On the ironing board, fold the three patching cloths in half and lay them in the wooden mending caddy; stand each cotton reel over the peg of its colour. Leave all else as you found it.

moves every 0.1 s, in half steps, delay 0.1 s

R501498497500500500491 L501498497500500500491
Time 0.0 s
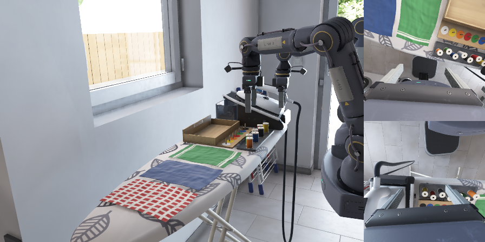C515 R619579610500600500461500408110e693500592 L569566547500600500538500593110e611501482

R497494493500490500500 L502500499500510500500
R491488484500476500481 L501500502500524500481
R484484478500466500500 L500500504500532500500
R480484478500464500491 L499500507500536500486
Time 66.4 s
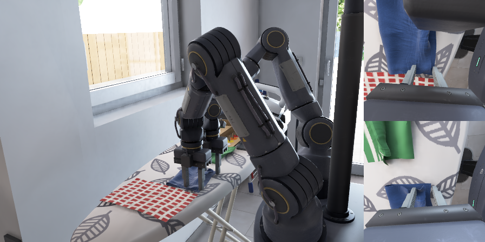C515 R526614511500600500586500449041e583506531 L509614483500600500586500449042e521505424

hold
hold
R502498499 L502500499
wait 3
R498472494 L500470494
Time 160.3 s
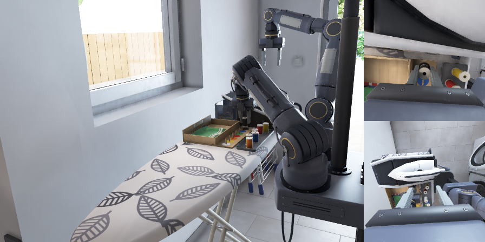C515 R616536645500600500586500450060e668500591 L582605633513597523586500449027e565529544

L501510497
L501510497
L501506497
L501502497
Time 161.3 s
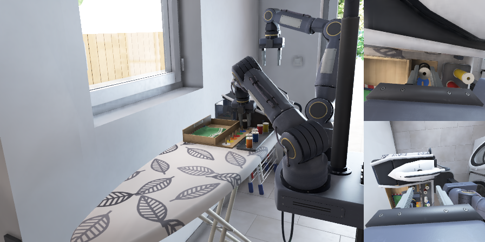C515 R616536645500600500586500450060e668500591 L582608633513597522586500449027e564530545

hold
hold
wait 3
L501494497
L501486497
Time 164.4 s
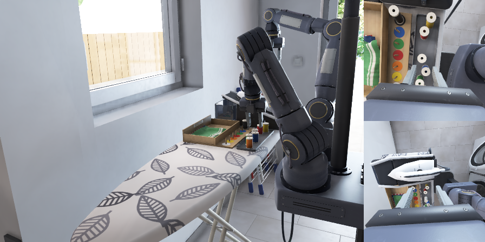C515 R616536645500600500586500450060e668500591 L583597586513597522586500449041e561505504

L501546493
L500538496
L501528497
L501518497
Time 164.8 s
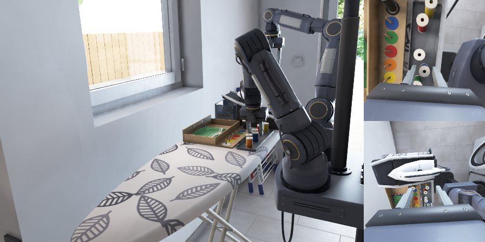C515 R616536645500600500586500449060e668500591 L583606584513597522586500449041e560506507

L501510497
hold
hold
L501498497500500500497
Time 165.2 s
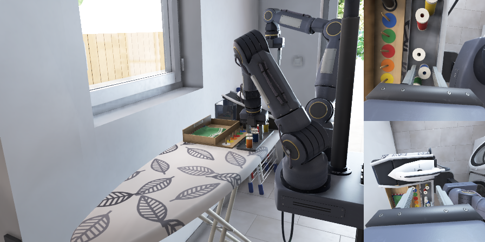C515 R616536645500600500586500450060e668500591 L583609584513597522586500449041e560507509

hold
hold
L501498497501500502497
hold
L501498497502500499497
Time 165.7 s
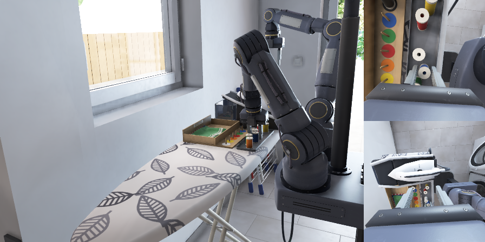C515 R616536645500600500586500450060e668500591 L583609584513597522586500449035e560507509

hold
L499498498500500500497
hold
L501500497500500500497
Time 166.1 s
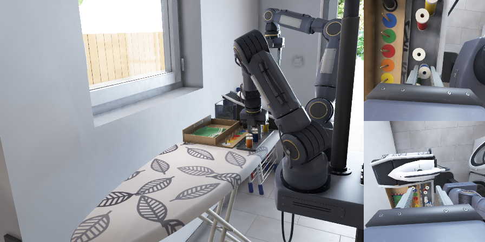C515 R616536645500600500586500450060e668500591 L583609584513597522586500449029e560507509

L501500497
L501500497500500500497
hold
hold
L501500497500500500497
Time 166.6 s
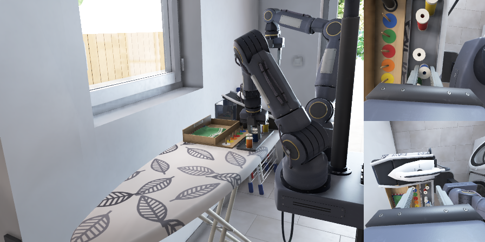C515 R616536645500600500586500450060e668500591 L583608584513597522586500449027e560507509

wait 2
L501490497
L501478497
L502464499
L501456502
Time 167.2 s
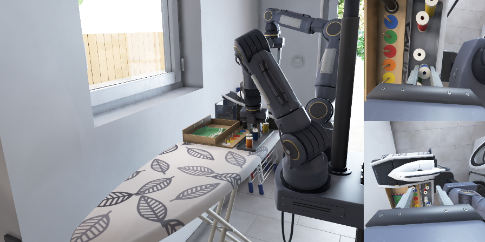C515 R616536645500600500586500450060e668500591 L583606584513597522586500449027e560507508

L499450509
L497446519
L494450533
L493456546
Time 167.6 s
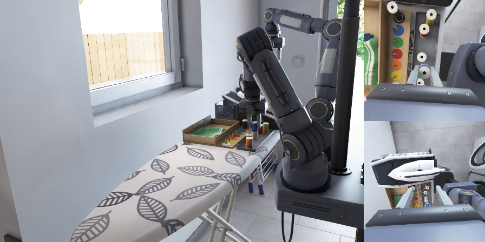C515 R616536645500600500586500450060e668500591 L582596587513597522586500449027e561505505

L492466558
L490478565
L488488570
L489496572502500499500
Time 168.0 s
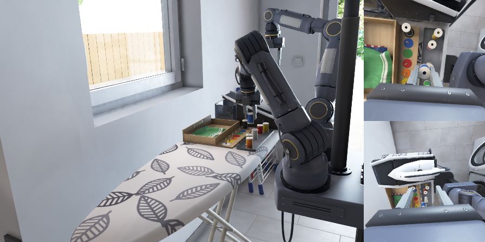C515 R616536645500600500586500449060e668500591 L580590600513597522586500449027e561508512

L488502570
L490508565
L491514560
L490520554
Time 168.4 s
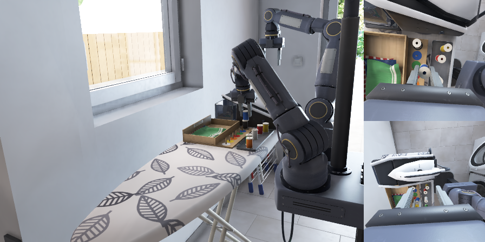C515 R616536645500600500586500450060e668500591 L578591614513597522586500449027e561514524

L494524542
L496526532
L498526520
L498522510
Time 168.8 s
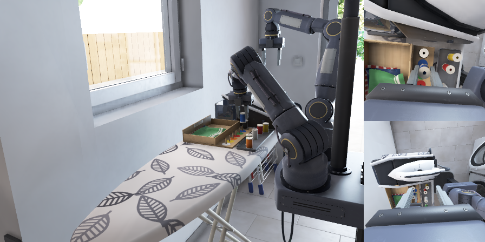C515 R616536645500600500586500450060e668500591 L576596623513597522586500449027e561520533

L499512503
L499504498
hold
hold
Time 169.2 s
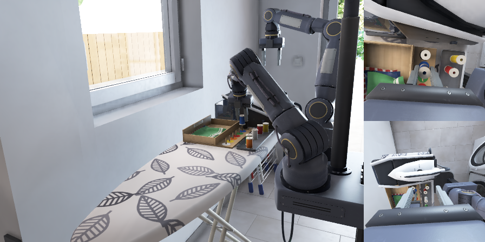C515 R616536645500600500586500450060e668500591 L576599624513597522586500449027e561522535

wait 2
L501500497
L501504497
L501510497
L501512497500498500500e493508503
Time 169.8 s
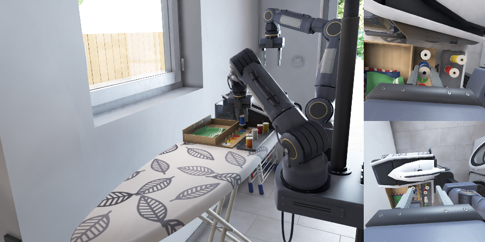C515 R616536645500600500586500450060e668500591 L576599624513597522586500449027e561522535

L501510497
L501510497
L501510497
L501510497
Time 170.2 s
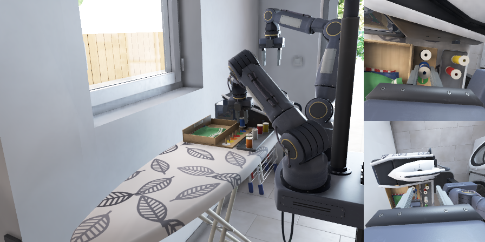C515 R616536645500600500586500450060e668500591 L576602624513597522586500450027e560524536

L501510497
L501510497
L500512496
L499510498
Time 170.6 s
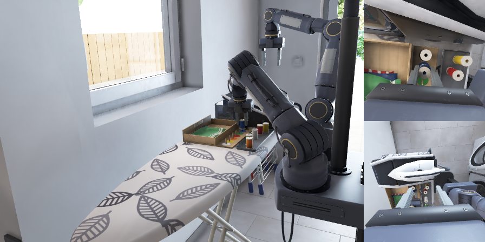C515 R616536645500600500586500450060e668500591 L576605624513597522586500450027e560524537

L499510498
L499510498
L501512497
L501508497
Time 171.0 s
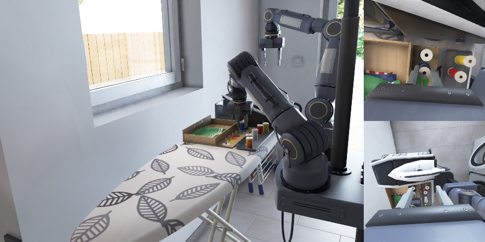C515 R616536645500600500586500450060e668500591 L576607624513597522586500450027e559525537

hold
L501498497
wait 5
L500498496500502500514
hold
hold
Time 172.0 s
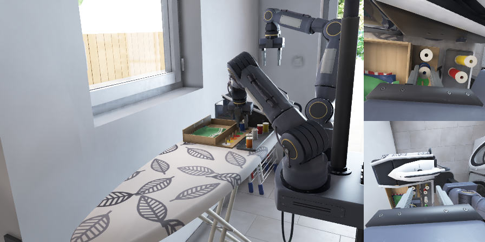C515 R616536645500600500586500450060e668500591 L576607624513597522586500449027e559525537

L501494497
L501486497
L501474497
L501462497
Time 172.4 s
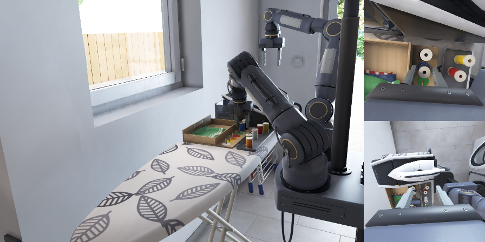C515 R616536645500600500586500450060e668500591 L576606624513597522586500449041e559525537

L501454497
L501466497
hold
hold
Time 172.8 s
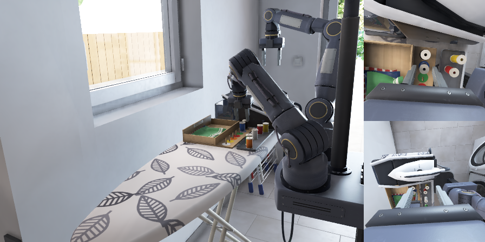C515 R616536645500600500586500450060e668500591 L576599624513597522586500449041e560523535

hold
hold
hold
L500500496
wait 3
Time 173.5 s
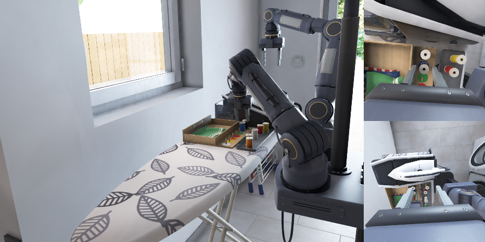C515 R616536645500600500586500450060e668500591 L576599624513597522586500449041e560523535

L500484480
L499472461
L499468440
L498478429
L496482419
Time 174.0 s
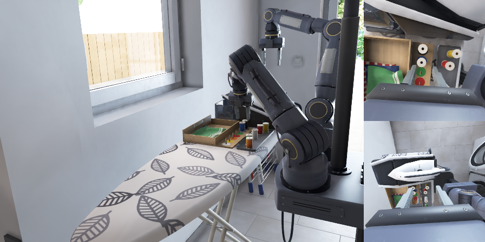C515 R616536645500600500586500450060e668500591 L576595618513597522586500449041e559518529

L496486413
L496490408500500500500
L497494406
L497500406
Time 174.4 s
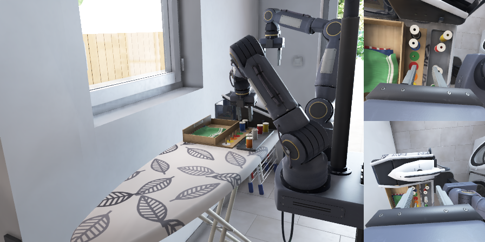C515 R616536645500600500586500450060e668500591 L575593601513597523586500449041e558510514

L497508410
L497522421
L498536434
L499546457
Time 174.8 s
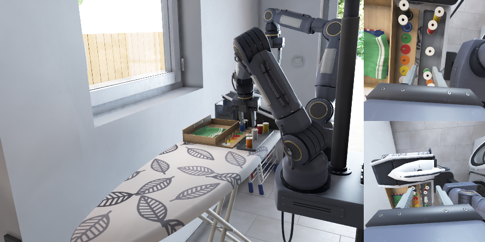C515 R616536645500600500586500450060e668500591 L574594583513596523586500449041e558505499

L500552478
L501548491
L501540497
L502526499
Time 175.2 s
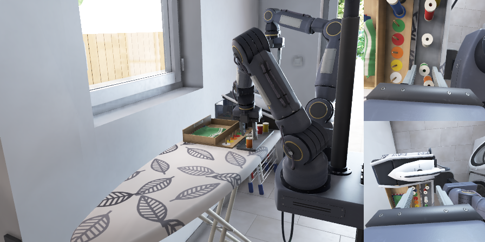C515 R616536645500600500586500449060e668500591 L574604578513597522586500449041e557506499

L501518497
L501508497
hold
hold
